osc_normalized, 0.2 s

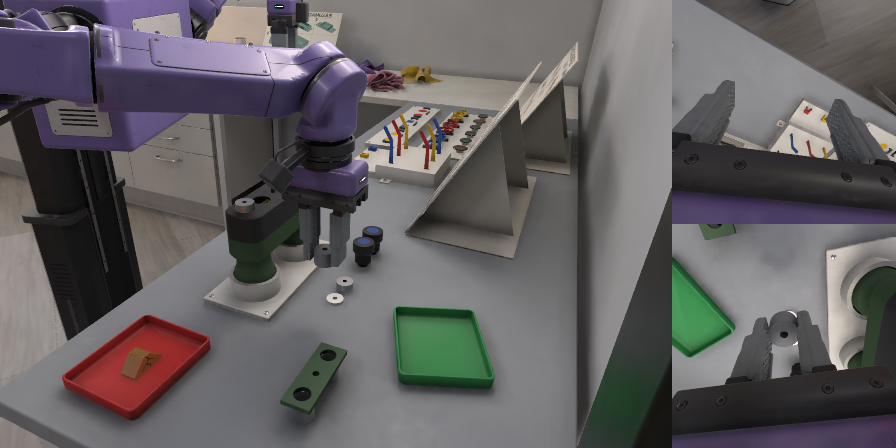R 483 -377 955, 0 0 -100, -95 32 0, 28. L 345 98 1114, 0 0 -100, 0 100 0, 94. Base. Camera 546 -909 1269, -8 89 -46, 99 10 2

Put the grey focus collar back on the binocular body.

[-0.039, 0.042, 0.288, 0.000, 0.000, 0.000, 0.53, 0.000, 0.000, 0.000, 0.000, 0.000, 0.000, -1.00, 0.000, 0.000, 0.000]
